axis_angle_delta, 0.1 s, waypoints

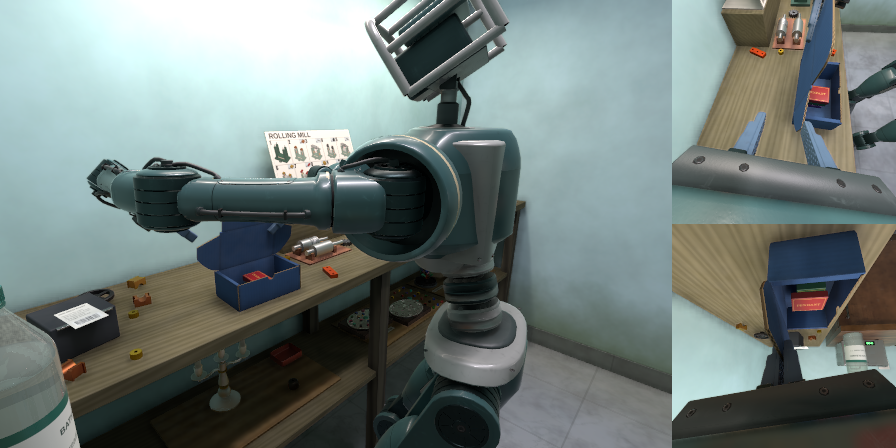R 497 -72 158, 36 69 -63, -93 31 -20, 3. L 593 133 190, -8 -71 -69, -93 31 -21, 50. Base. Camera -123 724 449, 45 -85 -27, -88 -47 0

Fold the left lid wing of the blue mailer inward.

right position: -0.2 0.2 -0.2; rotation: -0.83 0.25 -0.50 0.4; gripper: 0.0
left position: -0.1 0.0 0.0; rotation: 0.73 -0.68 0.04 0.4
base: 0.0 0.0 0.0
